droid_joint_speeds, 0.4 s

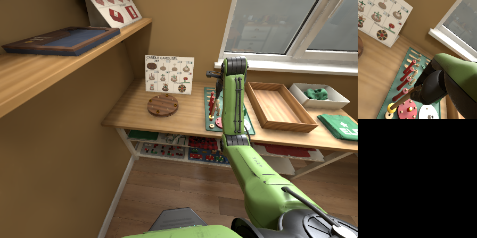R joints 50 12 95 -110 12, 634 -261 263, 0 0 -100, 94 -33 0, 1, tips 15 36 125, 16 59 126, 7 45 64, -10 42 57. Torso joints 668. Base. Camera 129 -7 642, 68 -6 -73, -9 -100 0

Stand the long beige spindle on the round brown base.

[0.02, -0.02, -0.02, 0.02, -0.02, 1.00, 0.000, 0.000, 0.000, 0.000, 0.000, 0.000, 0.000, 0.000, 0.000, 0.000, 0.000, 0.000, 0.000, 0.000, 0.000, 0.000]
